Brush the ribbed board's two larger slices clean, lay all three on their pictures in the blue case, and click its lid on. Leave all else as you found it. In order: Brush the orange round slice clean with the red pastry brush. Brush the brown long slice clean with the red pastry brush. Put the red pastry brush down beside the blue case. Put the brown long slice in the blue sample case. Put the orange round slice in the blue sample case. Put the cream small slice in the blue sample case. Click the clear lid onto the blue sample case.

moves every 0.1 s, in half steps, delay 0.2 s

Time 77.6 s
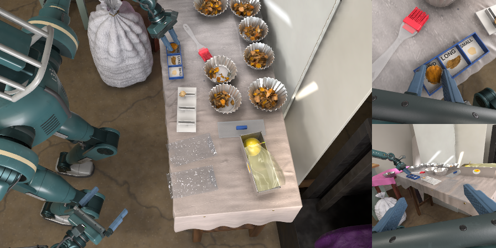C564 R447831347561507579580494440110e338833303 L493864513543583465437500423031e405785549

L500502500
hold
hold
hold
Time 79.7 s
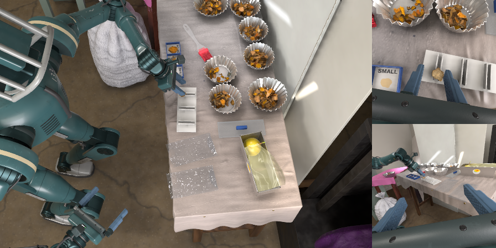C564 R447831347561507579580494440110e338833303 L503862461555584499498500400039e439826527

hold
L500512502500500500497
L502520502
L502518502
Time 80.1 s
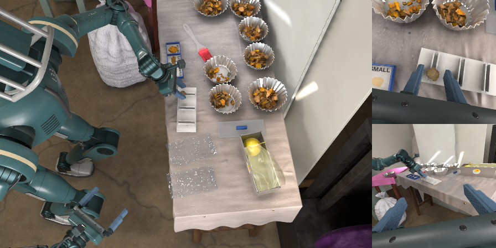C564 R447831347561507579580494440110e338833303 L503862460555584499498500400039e439826526

L500510500
hold
hold
L500500500500500500497
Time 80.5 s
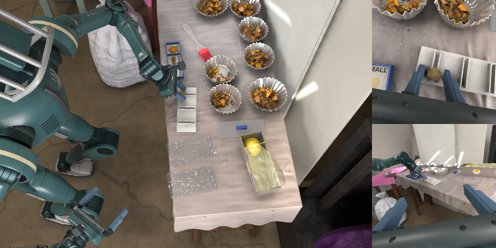C564 R447831347561507579580494440110e338833303 L503865460555584499498500400036e438827527

L500500500500500500496
hold
L500500500500500500497
hold
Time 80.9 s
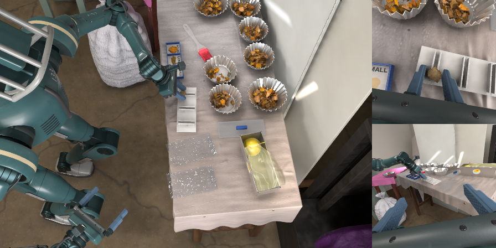C564 R447831347561507579580494440110e338833303 L503865460555584499498500400032e438827527

L500500500500500500497
hold
hold
L500500500500500500497
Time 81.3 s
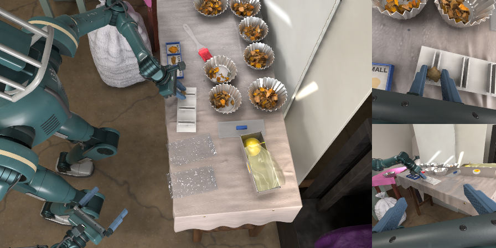C564 R447831347561507579580494440110e338833303 L503865460555584499498500400026e438827527

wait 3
L498472508500504500500
L495446516500510500497
L492446531500522498496
L488466541500532500509
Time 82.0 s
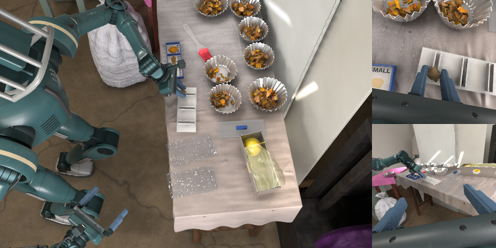C564 R447831347561507579580494440110e338833303 L502860462555584497495500400023e437824529

L487482545500536500497
L488490541500536500496
L488498543500536500509
L487500545498536500500
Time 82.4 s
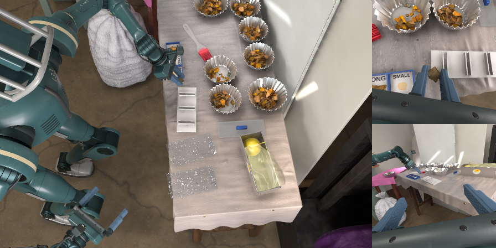C564 R447831347561507579580494440110e338833303 L500855471552584485470501404023e427812540

L485504545498536500500
L487508545500536498500
L486526543500532498500
L488538541500526500500
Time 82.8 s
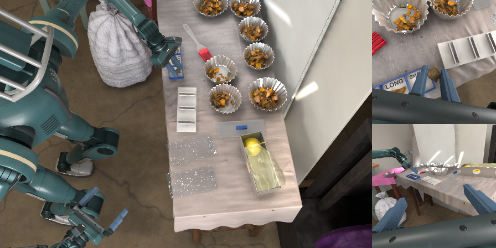C564 R447831347561507579580494440110e338833303 L497856479547584472449500414023e419803545

L494528526500516500500
hold
L500502500
hold
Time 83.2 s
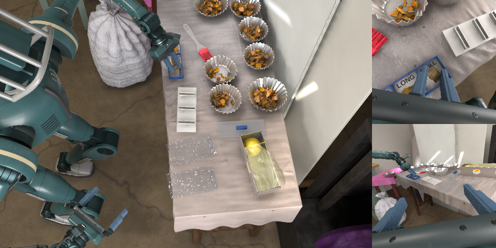C564 R447831347561507579580494440110e338833303 L495861486543583465437500423023e413796547

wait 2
L500506498
L500514496500502502500
L500518498
L500518500
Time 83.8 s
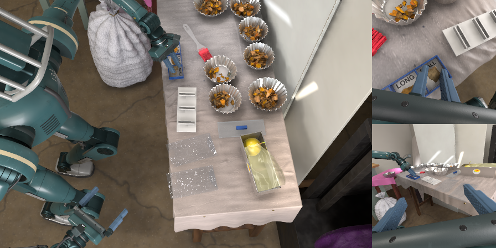C564 R447831347561507579580494440110e338833303 L495862486543583465436500423023e413797547

L500512500
L500508500502500500510
L500504500502500500508
L498502500500500500500
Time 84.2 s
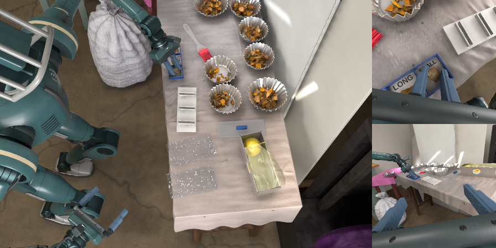C564 R447831347561507579580494440110e338833303 L495865485542584465436500423023e414798547

hold
hold
hold
L504474498
